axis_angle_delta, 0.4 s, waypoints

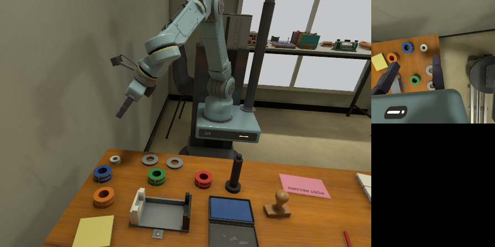R 531 -323 189, 4 -57 -82, -100 -7 0, 72. Camera 1126 -105 465, -87 -5 -49, -9 100 5

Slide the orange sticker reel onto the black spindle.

position: 8.4 1.5 1.2; rotation: -0.20 -0.05 0.98 26.3
